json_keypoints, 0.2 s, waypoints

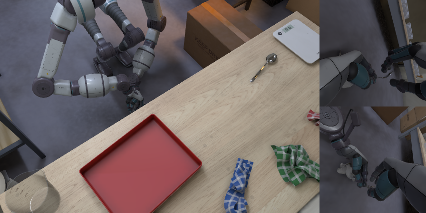R 538 -139 161, 17 -42 -89, 37 86 -34, 24, tips 22 36 153, 30 80 154, 6 80 154. L 525 -145 92, 43 -90 -3, -75 -38 54, 0, tips 21 -54 151, 30 -64 155, 6 -60 152. Base. Camera 1401 -523 1790, -41 29 -87, 58 82 0
{"right": {"points": [517.0, -88.1, 267.7, 529.7, -157.9, 168.5, 545.8, -120.2, 153.6], "thumb": [21.7, 35.9, 153.3], "index": [29.8, 79.8, 154.3], "middle": [6.2, 79.9, 154.1]}, "left": {"points": [472.9, -36.6, 95.6, 517.0, -148.7, 97.8, 532.1, -141.1, 87.0], "thumb": [20.5, -54.0, 151.3], "index": [30.2, -63.7, 154.9], "middle": [6.0, -60.0, 151.9]}, "base": [0.0, 0.0, 0.000]}

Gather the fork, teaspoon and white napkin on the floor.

{"right": {"points": [519.7, -91.7, 259.3, 531.6, -162.6, 160.8, 547.7, -124.7, 145.3], "thumb": [21.8, 35.5, 153.4], "index": [29.8, 79.9, 154.3], "middle": [6.2, 79.9, 154.0]}, "left": {"points": [473.2, -36.7, 95.8, 517.3, -148.8, 97.9, 532.4, -141.3, 87.1], "thumb": [25.3, -81.6, 138.2], "index": [28.4, -40.4, 143.9], "middle": [6.5, -55.5, 149.2]}, "base": [0.0, -0.1, -0.001]}
